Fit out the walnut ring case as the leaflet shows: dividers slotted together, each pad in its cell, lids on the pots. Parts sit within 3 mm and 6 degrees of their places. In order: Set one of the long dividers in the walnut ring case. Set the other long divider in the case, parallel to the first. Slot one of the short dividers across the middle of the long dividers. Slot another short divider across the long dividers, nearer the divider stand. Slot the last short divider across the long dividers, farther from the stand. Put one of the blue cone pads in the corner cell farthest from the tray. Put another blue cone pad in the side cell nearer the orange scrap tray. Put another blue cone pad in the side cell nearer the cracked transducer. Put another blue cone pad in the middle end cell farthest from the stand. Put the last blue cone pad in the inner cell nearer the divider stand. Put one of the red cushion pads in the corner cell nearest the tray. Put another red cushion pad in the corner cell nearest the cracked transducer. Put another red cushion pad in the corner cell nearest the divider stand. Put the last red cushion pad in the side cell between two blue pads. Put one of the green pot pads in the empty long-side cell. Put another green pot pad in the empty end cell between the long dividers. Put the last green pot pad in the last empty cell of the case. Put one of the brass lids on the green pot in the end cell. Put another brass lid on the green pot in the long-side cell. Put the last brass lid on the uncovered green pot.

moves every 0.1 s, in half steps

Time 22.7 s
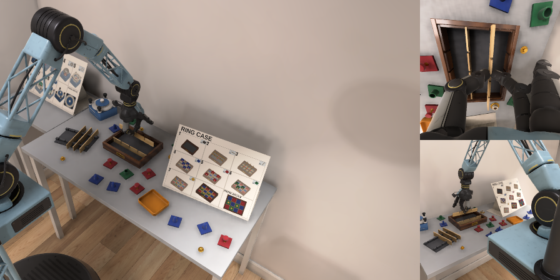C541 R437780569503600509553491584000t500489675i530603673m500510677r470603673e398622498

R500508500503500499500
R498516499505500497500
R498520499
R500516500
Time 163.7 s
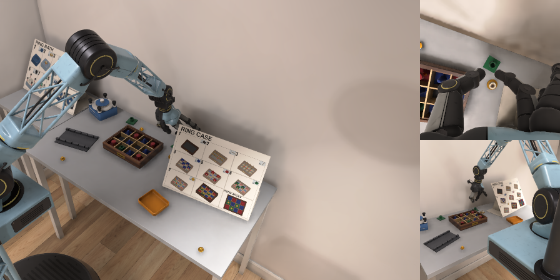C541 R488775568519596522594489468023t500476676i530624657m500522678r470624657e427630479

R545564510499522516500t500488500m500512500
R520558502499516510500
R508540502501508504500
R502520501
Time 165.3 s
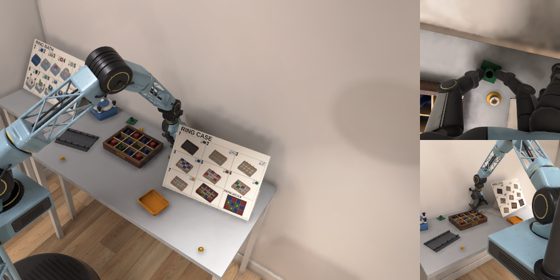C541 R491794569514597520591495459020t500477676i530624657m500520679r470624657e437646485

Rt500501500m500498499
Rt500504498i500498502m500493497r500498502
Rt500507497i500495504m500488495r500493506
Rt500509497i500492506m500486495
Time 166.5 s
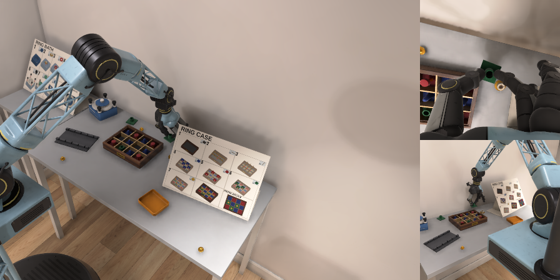C541 R480778569514597518592494462017t500478676i530603671m500518678r470602673e430635482

R379462506490488499500i500493504r500496502e431446514
R372476508489488501500i500493504e431454519
R370484508489488501500i500494503r500498501e432462523
R370492506487488500500e433470525
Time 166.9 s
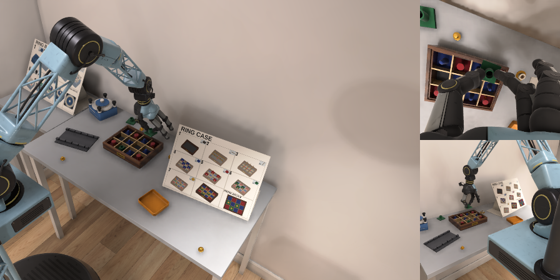C541 R455774570514598513595491470017t500478675i530596676m500518678r470599675e415625485

R370500506488488498500e435474528
R370506506490488499500
R377514506492488500500
R388522505492490500500
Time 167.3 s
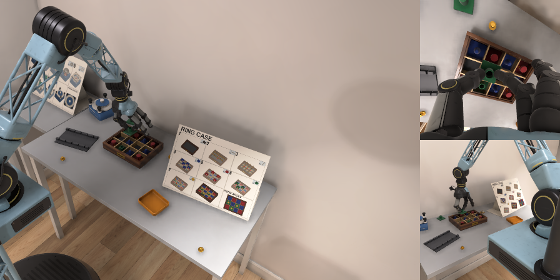C541 R430775571514599508597488479017t500478675i530595676m500518678r470598675e402620491

R413528504
R444530504497498501500
R473524500
R492512500
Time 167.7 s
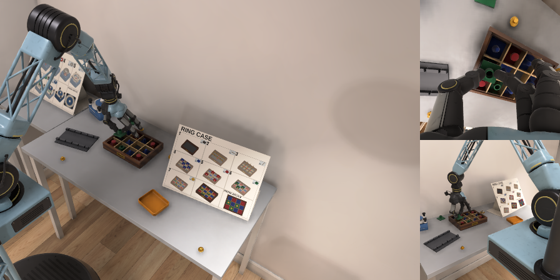C541 R420780572514599506597487481017t500478675i530595676m500518678r470598676e396621497

hold
hold
hold
R504514499501502498500
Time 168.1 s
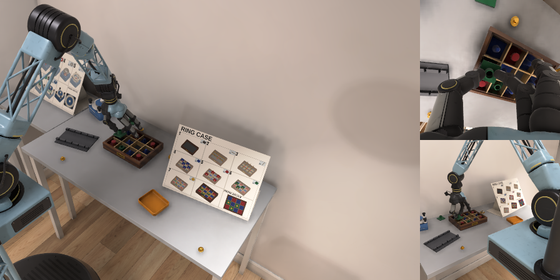C541 R420781572514599506597488481017t500478675i530595676m500518678r470598676e396621497

R506524502501504496500
R502522507
R498508512503502499500e501508509
R500504506506502500500
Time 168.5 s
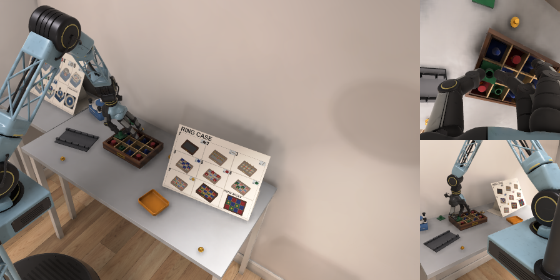C541 R420784573516599506597486479017t500478675i530595676m500518678r470598676e395623500

R500510500512500502500
R500516494517500505500
R502514494519500506500
R502510492517500505500
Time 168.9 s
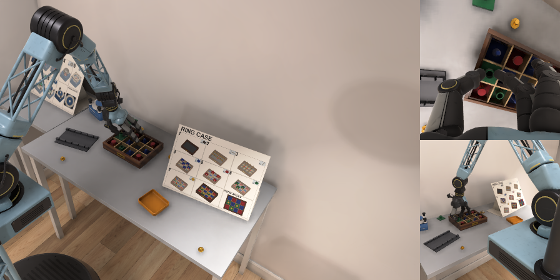C541 R421787572513598518597491477017t500478675i530595676m500519678r470598676e397622499

R500502492516500503500
hold
hold
hold
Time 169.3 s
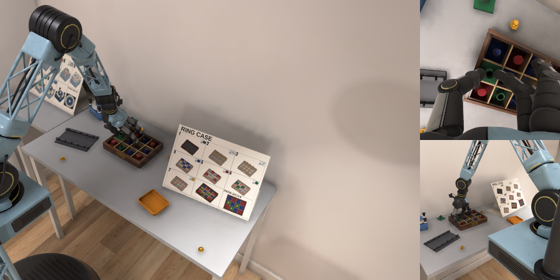C541 R420787571512597523597494476017t500478675i530595676m500519678r470598676e397621497

hold
R501500498
hold
hold
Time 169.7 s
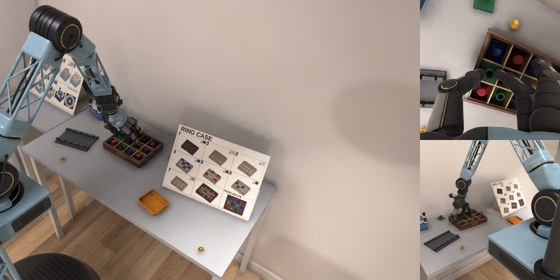C541 R421787571512597523597494476017t500478675i530595676m500519678r470598676e397621497

hold
R501500498
hold
hold
hold
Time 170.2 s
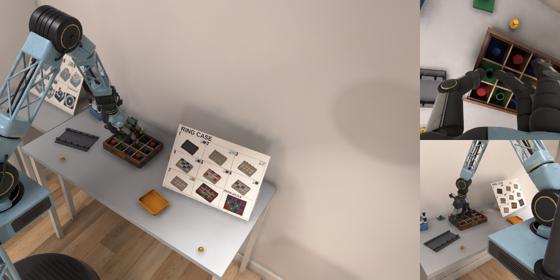C541 R421787571512597523597494476017t500478675i530595676m500519678r470598676e397621497

Rt500504499m500493498
R500502500t500499500m500499500
Rm500501500
hold
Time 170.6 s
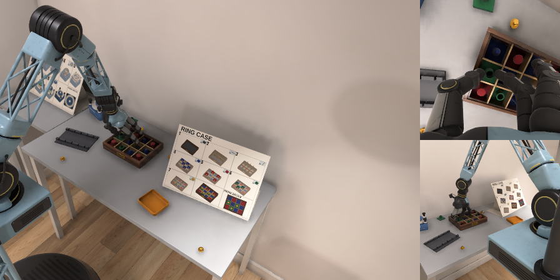C541 R421787571512597523597494477020t500477676i530595676m500520679r470598676e397621497

R500498500t500499500m500501500
R500496500
R500490500t500497500m500503500
R500482500
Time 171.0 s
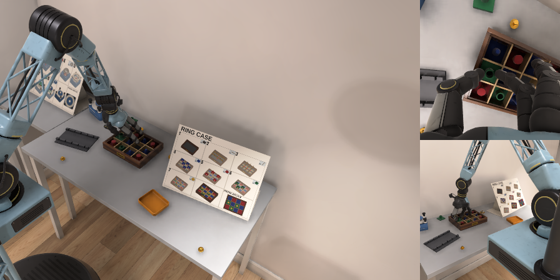C541 R421786571512597523597494476023t500476676i530595676m500521679r470598676e397621496

R500470500i500508496r500508496
R500462500t500499500i500517491r500516491
R502458501i500517490r500520487
R501460498i500516489r500515489
